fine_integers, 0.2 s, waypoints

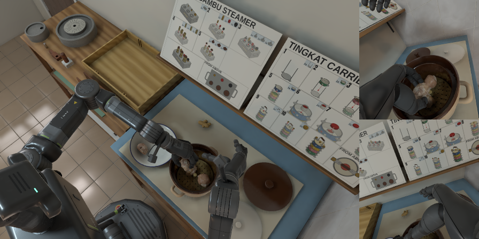R 546 -145 381, 16 78 -61, 96 -27 -10, 96, tips 15 -12 123, 21 106 124, 4 106 125, -13 107 122, -28 104 102. L 467 -48 158, -7 -23 -97, -71 69 -12, 31, tips 15 -24 124, 24 -70 125, 6 -71 125, -10 -43 56, -22 -42 51. Base. Camera 271 -315 1140, 28 40 -87, 78 -62 -4
54622,-14510,38107,-19277,-13951,-8623,9600,1496,-1206,12306,2111,10565,12424,396,10633,12532,-1254,10669,12162,-2814,10436,10222,46708,-4786,15831,11378,-27493,2884,3119,1541,-2416,12391,2378,-7014,12500,589,-7058,12457,-1049,-4302,5614,-2187,-4155,5092,0,0,0

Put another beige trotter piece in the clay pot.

54626,-14530,38121,-19270,-13949,-8627,9600,1492,-1200,12307,2112,10562,12425,393,10631,12533,-1256,10666,12164,-2815,10434,10224,45952,-6703,13702,9229,-28302,2048,1666,1722,-4424,11837,2225,-5958,12227,579,-6121,12123,-1072,-4330,5605,-2145,-4155,5083,-1,-2,0
